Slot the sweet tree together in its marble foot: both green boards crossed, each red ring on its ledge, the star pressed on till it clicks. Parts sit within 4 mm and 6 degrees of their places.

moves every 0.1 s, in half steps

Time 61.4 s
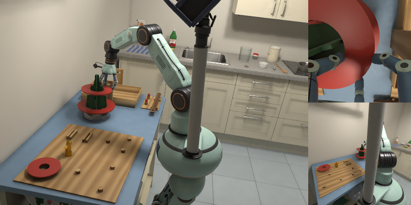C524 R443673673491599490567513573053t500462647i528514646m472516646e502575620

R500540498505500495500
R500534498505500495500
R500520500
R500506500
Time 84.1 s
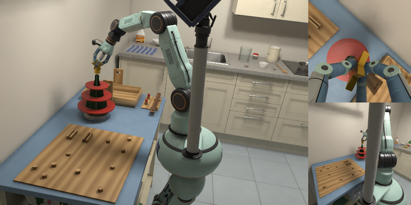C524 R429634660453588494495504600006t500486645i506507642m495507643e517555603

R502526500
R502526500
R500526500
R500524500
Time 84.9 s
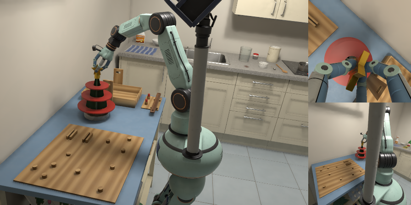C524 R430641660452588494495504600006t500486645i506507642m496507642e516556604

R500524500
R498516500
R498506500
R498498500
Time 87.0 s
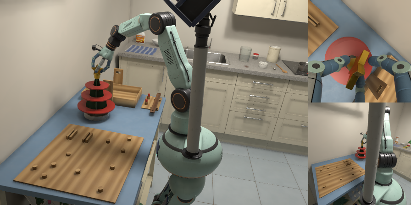C524 R430641660453588494495504600039t500472647i523514646m477514646e516556604

R509484502
R519464501t500495500i505503500m495502500
R532442502t500495500i505503500m495502500
R540424504t500494500i506503500m494503500
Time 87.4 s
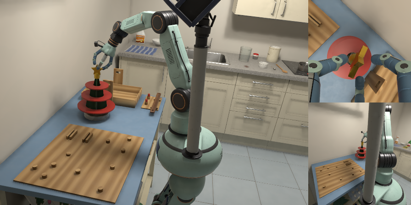C524 R434633660453588494495504600050t500467647i528517646m472516646e519553601

R540414504t500495500i505503500m495503500
R540412504t500495500i505503500m495503500
R538412505t500495500i505503500m495503500
R536418503t500495500i505503500m495503500
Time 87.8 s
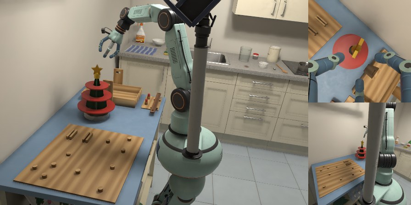C524 R442614661453588495495504600064t500460647i534520646m466520646e526549597

R528434503t500484500i514508500m486508500
R519454501t500474500i523513500m477513500
R509476502t500465500i530517500m470517500
Rt500475500i524514500m476514500
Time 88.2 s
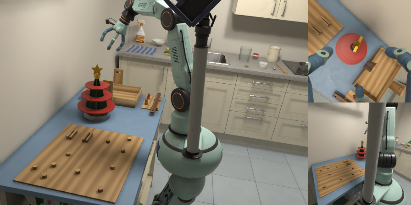C524 R447603662453588494495504600117t500432648i557533647m443533648e529548595

Rt500488500m486508499
Rt500495499
hold
hold
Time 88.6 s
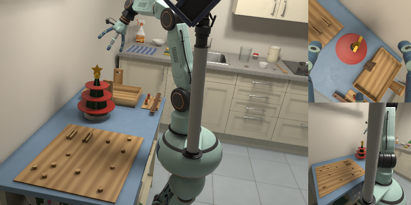C524 R447603662453588494495504600142t500419647i571541647m429541647e529548595

hold
hold
hold
hold
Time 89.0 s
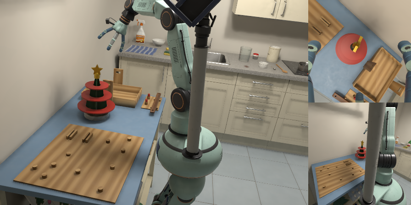C524 R447603662453588494495504600142t500417646i571541647m429541647e529548595

hold
hold
hold
hold
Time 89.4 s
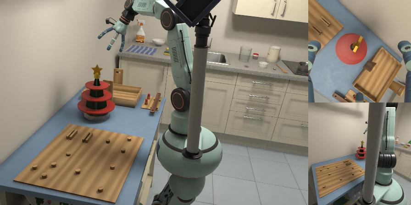C524 R447603662453588494495504600142t500417646i571541647m429541647e529548595

done
